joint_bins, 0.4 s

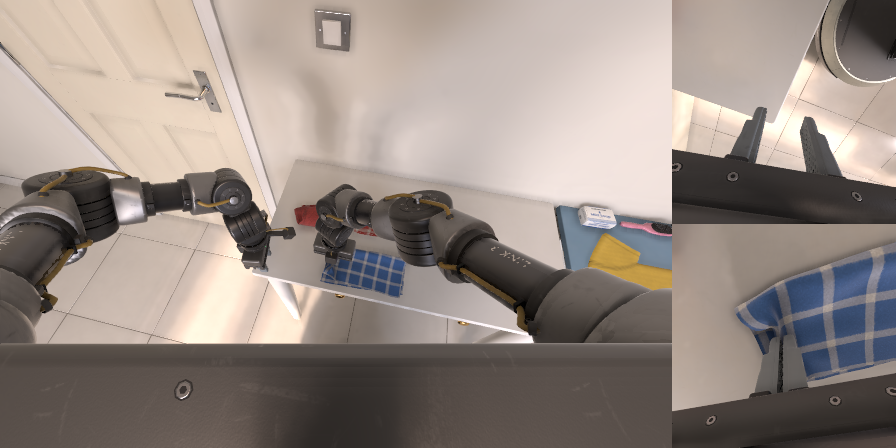R joints 53 -13 -108 31 -55 -11 -29, 473 4 783, -1 0 -100, -26 -97 0, 2. L joints 59 27 -97 90 -68 -28 56, 435 194 872, 0 0 -100, -100 6 0, 38. Torso joints 944. Base. Head 0 60. Camera 117 0 1623, 50 0 -87, 0 -100 0

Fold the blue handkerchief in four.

127 123 127 117 129 133 124 99 128 128 128 128 128 128 128 87 128 128 128 128 128 128
